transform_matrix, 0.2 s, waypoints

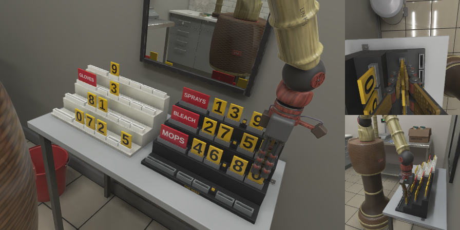R 689 -256 864, 0 1 -100, -96 -27 -1, 5. Base. Camera 131 -399 1272, 65 58 -49, 71 -69 13
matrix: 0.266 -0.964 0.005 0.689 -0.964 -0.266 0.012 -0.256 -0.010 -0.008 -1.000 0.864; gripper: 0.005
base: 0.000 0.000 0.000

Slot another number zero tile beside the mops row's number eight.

matrix: 0.266 -0.964 0.005 0.689 -0.964 -0.265 0.011 -0.255 -0.009 -0.007 -1.000 0.863; gripper: 0.020
